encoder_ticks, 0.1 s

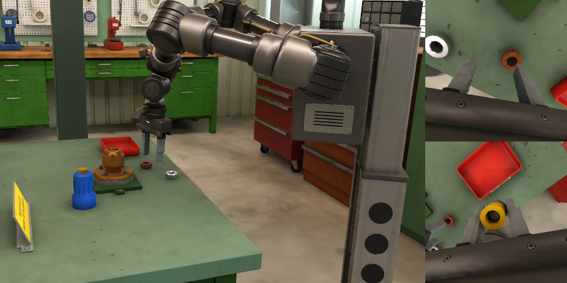R joints 111 29 -107 102 -70 -4 -24, 615 -197 182, 39 5 -92, 12 -99 0, 31. L joints 105 -6 -123 83 -55 16 56, 546 -5 52, 6 -3 -100, 83 -56 7, 56. Torso joints 695. Base. Camera 124 1381 499, 16 -95 -27, -98 -18 3
3315,2375,827,3204,1255,2000,1773,31,3247,1984,644,2992,1420,2226,2688,56,695,0,0,2048

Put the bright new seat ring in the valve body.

3316,2375,828,3205,1254,2000,1774,0,3264,2005,638,3056,1447,2191,2609,56,695,0,0,2048
